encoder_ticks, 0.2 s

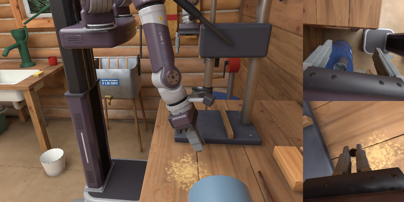R joints 49 63 24 74 -83 -16 -132, 434 -523 53, 42 -8 -90, -18 -98 0, 16. L joints -21 26 35 92 44 28 64, 412 -21 211, -2 -34 -94, -99 12 -2, 94. Torso joints 913. Camera 380 -1069 460, -13 89 -44, 99 12 -4
2601,2762,2326,2892,1099,1871,541,16,1814,2340,2444,3100,2547,2363,2780,94,913

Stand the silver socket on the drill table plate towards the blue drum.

2594,2710,2404,2883,1170,1870,473,11,1814,2339,2445,3100,2548,2363,2779,94,913
